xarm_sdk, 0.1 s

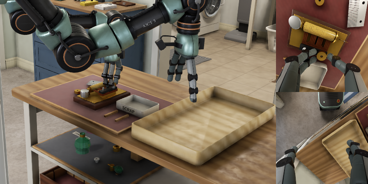R 564 -184 257, 0 1 -100, 0 100 1, 126, tips 0 -75 146, 12 74 147, -12 74 147. L 490 328 80, 0 1 -100, 64 77 0, 28, tips 0 23 146, 12 -22 147, -12 -22 147. Base. Camera 124 -1253 693, 26 89 -37, 96 -27 4
right.set_servo_cartesian([563.6, -183.7, 256.8, 179.7, -0.2, 179.7])
right.set_gripper_position(850)
right.move_thumb(0.0, -74.9, 145.6)
right.move_index(11.5, 73.7, 146.7)
right.move_middle(-11.5, 73.7, 146.7)
left.set_servo_cartesian([489.8, 328.4, 79.8, 179.9, -0.4, 140.0])
left.set_gripper_position(186)
left.move_thumb(0.0, 22.7, 145.6)
left.move_index(11.5, -22.2, 147.0)
left.move_middle(-11.5, -21.7, 147.1)
base.move(0.0, 0.0, 0.0)

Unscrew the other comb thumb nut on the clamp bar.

right.set_servo_cartesian([563.5, -183.5, 256.9, 179.7, -0.2, 179.7])
left.set_servo_cartesian([490.8, 327.8, 80.0, 180.2, -0.4, 113.0])
left.set_gripper_position(190)
left.move_thumb(0.0, 22.0, 145.6)
left.move_index(11.5, -21.8, 146.9)
left.move_middle(-11.5, -22.2, 147.1)
base.move(-0.1, -0.1, 0.0)
